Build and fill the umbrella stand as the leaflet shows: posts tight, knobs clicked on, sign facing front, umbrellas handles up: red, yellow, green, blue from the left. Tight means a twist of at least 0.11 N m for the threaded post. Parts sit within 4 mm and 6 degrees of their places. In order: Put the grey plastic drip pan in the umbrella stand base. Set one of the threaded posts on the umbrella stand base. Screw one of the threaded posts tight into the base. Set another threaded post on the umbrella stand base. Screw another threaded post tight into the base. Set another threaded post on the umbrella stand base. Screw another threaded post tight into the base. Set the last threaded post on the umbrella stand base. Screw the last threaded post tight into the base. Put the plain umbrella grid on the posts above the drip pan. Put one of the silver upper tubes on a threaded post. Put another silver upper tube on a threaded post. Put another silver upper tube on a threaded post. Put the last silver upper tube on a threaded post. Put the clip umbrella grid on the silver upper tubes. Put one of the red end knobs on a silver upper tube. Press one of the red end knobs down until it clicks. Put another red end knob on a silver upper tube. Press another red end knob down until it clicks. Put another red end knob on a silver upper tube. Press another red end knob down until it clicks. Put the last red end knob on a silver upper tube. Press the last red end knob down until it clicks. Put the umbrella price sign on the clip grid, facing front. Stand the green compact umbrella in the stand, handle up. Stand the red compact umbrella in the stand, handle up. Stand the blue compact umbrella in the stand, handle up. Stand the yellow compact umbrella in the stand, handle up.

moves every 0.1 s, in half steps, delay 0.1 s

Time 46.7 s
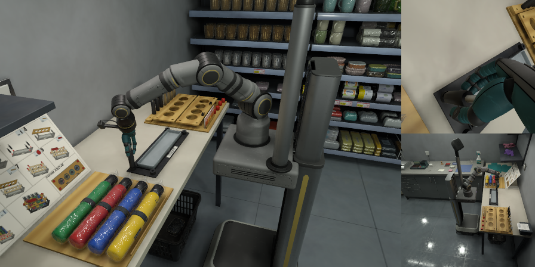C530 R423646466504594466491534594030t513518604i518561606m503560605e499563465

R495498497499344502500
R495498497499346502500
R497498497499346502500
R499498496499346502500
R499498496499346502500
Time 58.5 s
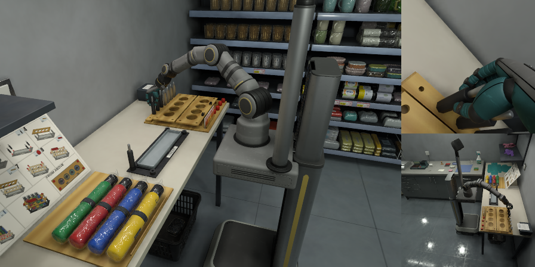C530 R427647583500600500405500531015t513526604i518554605m504553604e509570532

hold
R500484500
R500458500
R502438486500492500500t502519494
R506432462500482500500t502519493i498485494
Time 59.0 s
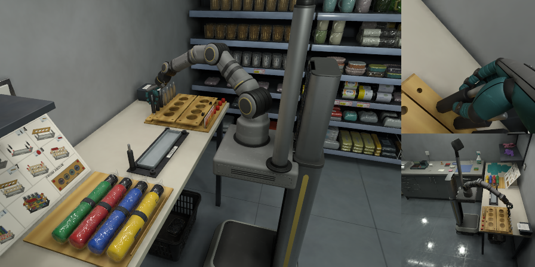C530 R427643583500600500405500531015t513525604i519554605m503552604e509569532

R511444428500466500500t502520493i498484494
R515466396500450500500m501496498
R519484375500438500500t503522491i500482493m501495498
R520494363500432500500t503525489i500480492
R522498357500430500500t503526489m501494498
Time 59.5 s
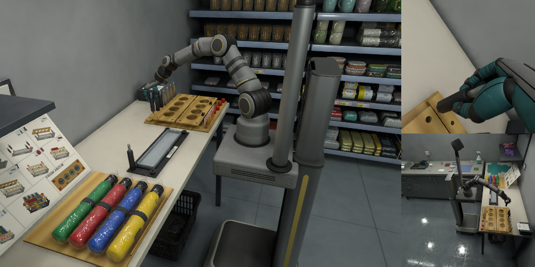C530 R430635566499600500400499502015t513526604i519554605m503552604e516560528

R523500353498428499500
R521500352498428499500
R521500352498428499500
R522500355498428499500
R523500353498428499500
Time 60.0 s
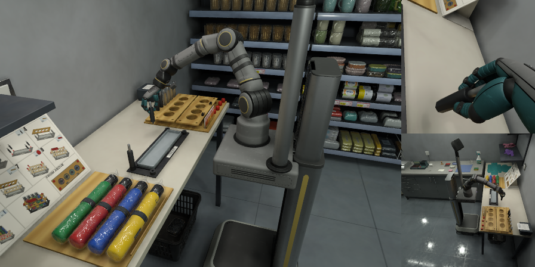C530 R434635536499600500411499454015t512526604i520554605m504553605e522555525

R522500355501428498500
R523502353501428498500t505524490m500493497
R522502355500428500500
R522500355498430499500
R522500355498430499500
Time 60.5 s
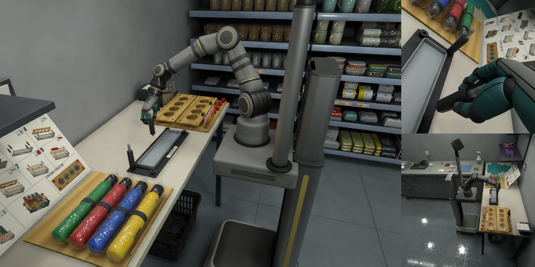C530 R438635507499600501444500417015t513526604i520554605m504552604e520553522

R522500355498430499500
R522500355498430499500
R522500355498430499500
R521502361500432500500
R519506368500436500500
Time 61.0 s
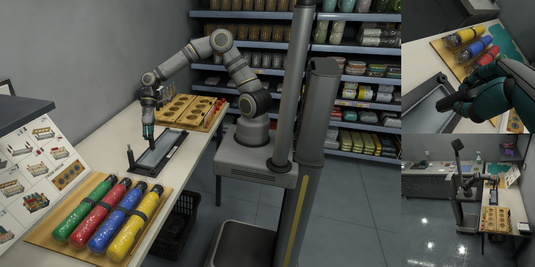C530 R443636477500600500490500400015t513526604i520554605m504552604e513555518

R516520393500448500500
R512540425500464500500
R507544458500478500500
R505532481
R502514494
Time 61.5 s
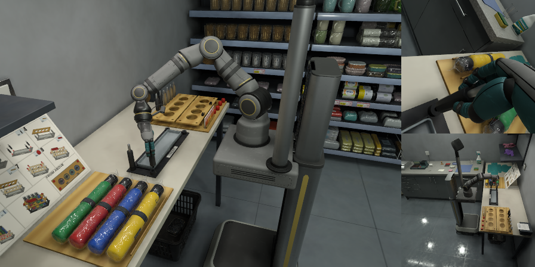C530 R445641459500600500521500402015t513526604i520554605m504552604e502561514

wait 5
R499498502
R499498504
Rt505525489i497480491
hold
hold
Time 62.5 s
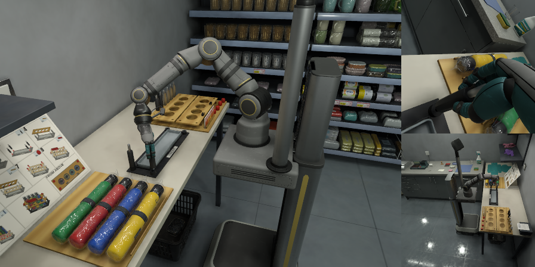C530 R445642459500600500522500402014t513526604i521554605m504552604e501562513

R497502503496500499500
R495508505494500498500
R495510503
R496510501
R499510498t506524490i495480491
